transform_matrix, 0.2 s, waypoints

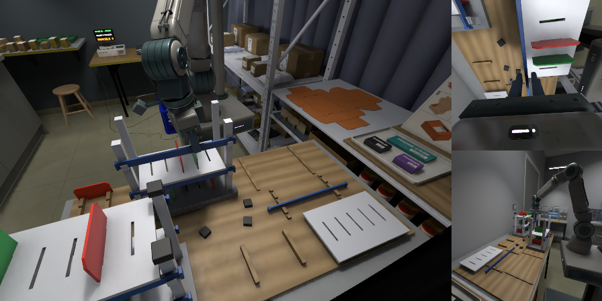R 450 -159 1084, 2 17 -99, -99 11 0, 18. Base. Camera 881 -273 1420, -70 33 -63, 44 90 -1
matrix: -0.111 -0.994 0.016 0.450 -0.980 0.112 0.166 -0.159 -0.167 0.003 -0.986 1.084; gripper: 0.018
base: 0.000 0.000 0.000

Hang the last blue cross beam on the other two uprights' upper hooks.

matrix: -0.112 -0.994 0.015 0.452 -0.980 0.113 0.166 -0.159 -0.167 0.004 -0.986 1.113
